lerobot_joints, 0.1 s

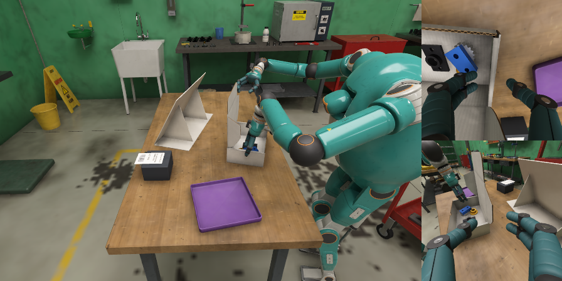R joints 42 59 -19 80 125 -66 22, 550 -244 1013, 29 89 -36, 95 -31 0, 50, tips 0 -34 146, 12 33 146, -12 33 147. L joints 67 45 -57 106 60 -92 -20, 481 125 888, 24 1 -97, -1 100 0, 50, tips 0 34 145, 12 -33 146, -12 -33 147. Torso joints 482. Base. Camera 415 1014 1495, 21 -81 -54, -97 -24 -2
{"right_j1.pos": 41.5, "right_j2.pos": 59.4, "right_j3.pos": -18.6, "right_j4.pos": 79.8, "right_j5.pos": 125.1, "right_j6.pos": -66.0, "right_j7.pos": 22.2, "right_grip.pos": 40, "right_thumb_x.pos": 0.0, "right_thumb_y.pos": -33.8, "right_thumb_z.pos": 145.6, "right_index_x.pos": 11.5, "right_index_y.pos": 33.3, "right_index_z.pos": 146.2, "right_middle_x.pos": -11.5, "right_middle_y.pos": 33.2, "right_middle_z.pos": 146.6, "left_j1.pos": 67.3, "left_j2.pos": 45.0, "left_j3.pos": -56.8, "left_j4.pos": 106.2, "left_j5.pos": 60.2, "left_j6.pos": -92.2, "left_j7.pos": -20.4, "left_grip.pos": 40, "left_thumb_x.pos": 0.0, "left_thumb_y.pos": 34.3, "left_thumb_z.pos": 145.2, "left_index_x.pos": 11.5, "left_index_y.pos": -32.9, "left_index_z.pos": 146.4, "left_middle_x.pos": -11.5, "left_middle_y.pos": -32.8, "left_middle_z.pos": 146.6, "t1.pos": 481.5, "forward.pos": 0.0, "left.pos": 0.0, "turn_left.pos": 0.0}

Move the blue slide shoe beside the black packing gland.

{"right_j1.pos": 41.6, "right_j2.pos": 59.4, "right_j3.pos": -18.7, "right_j4.pos": 79.7, "right_j5.pos": 125.1, "right_j6.pos": -66.1, "right_j7.pos": 22.2, "right_grip.pos": 40, "right_thumb_x.pos": 0.0, "right_thumb_y.pos": -34.2, "right_thumb_z.pos": 145.4, "right_index_x.pos": 11.5, "right_index_y.pos": 33.7, "right_index_z.pos": 146.1, "right_middle_x.pos": -11.5, "right_middle_y.pos": 32.9, "right_middle_z.pos": 146.6, "left_j1.pos": 69.9, "left_j2.pos": 42.6, "left_j3.pos": -55.2, "left_j4.pos": 104.4, "left_j5.pos": 63.6, "left_j6.pos": -96.6, "left_j7.pos": -15.2, "left_grip.pos": 40, "left_thumb_x.pos": 0.0, "left_thumb_y.pos": 34.5, "left_thumb_z.pos": 145.2, "left_index_x.pos": 11.5, "left_index_y.pos": -32.6, "left_index_z.pos": 146.3, "left_middle_x.pos": -11.5, "left_middle_y.pos": -32.9, "left_middle_z.pos": 146.6, "t1.pos": 481.5, "forward.pos": -0.1, "left.pos": -0.1, "turn_left.pos": 0.0}
